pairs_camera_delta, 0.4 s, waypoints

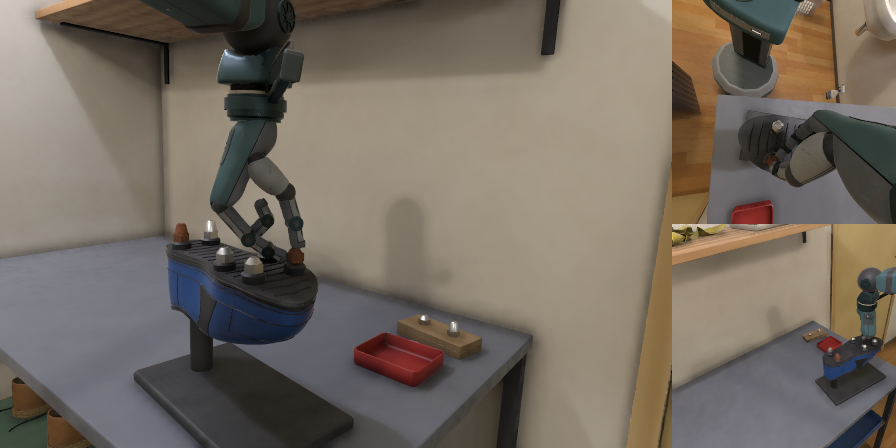R -54 23 516, 56 79 25, -81 59 -4, 0, tips 16 36 123, 16 58 126, 7 44 69. Base. Camera 328, 4 -98 -17

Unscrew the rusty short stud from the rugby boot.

position x=+4 y=+2 z=-6 rotation rx=+1.3 ry=-40.0 rz=-7.0 grip=-1 thumb thumb_x=+0 thumb_y=+4 thumb_z=-1 index index_x=+1 index_y=-6 index_z=-2 middle middle_x=+0 middle_y=+0 middle_z=+0 | base forward=+0 left=+0 turn_left=+0.0
